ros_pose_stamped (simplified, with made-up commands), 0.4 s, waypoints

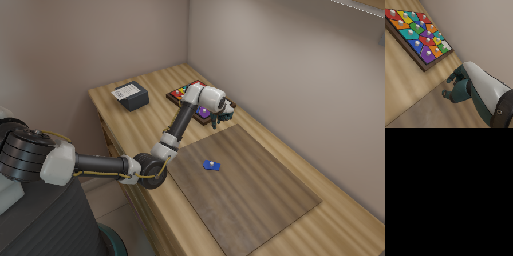R 627 -436 75, 0 -1 -100, 100 -6 0, 11, tips 15 29 125, 15 65 126, 6 44 74, -10 40 66, -21 39 60. Base. Camera -132 -674 772, 67 31 -68, 45 -89 4
pose: {position: {x: 0.6266, y: -0.4358, z: 0.0752}, orientation: {x: 0.728, y: 0.686, z: -0.001, w: 0.004}}
gripper: {position: 0.0107}
thumb: {thumb_x: 0.0151, thumb_y: 0.0287, thumb_z: 0.1249}
index: {index_x: 0.0150, index_y: 0.0650, index_z: 0.1258}
middle: {middle_x: 0.0065, middle_y: 0.0437, middle_z: 0.0740}
ring: {ring_x: -0.0097, ring_y: 0.0401, ring_z: 0.0657}
little: {little_x: -0.0210, little_y: 0.0393, little_z: 0.0597}
base: {forward: 0.0000, left: 0.0000, turn_left: 0.000}

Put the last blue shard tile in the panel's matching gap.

pose: {position: {x: 0.5304, y: -0.4775, z: 0.0756}, orientation: {x: 0.853, y: 0.521, z: 0.000, w: -0.001}}
gripper: {position: 0.0103}
thumb: {thumb_x: 0.0152, thumb_y: 0.0284, thumb_z: 0.1249}
index: {index_x: 0.0148, index_y: 0.0650, index_z: 0.1257}
middle: {middle_x: 0.0064, middle_y: 0.0435, middle_z: 0.0742}
ring: {ring_x: -0.0097, ring_y: 0.0401, ring_z: 0.0656}
little: {little_x: -0.0217, little_y: 0.0391, little_z: 0.0590}
base: {forward: 0.0008, left: -0.0001, turn_left: 0.000}
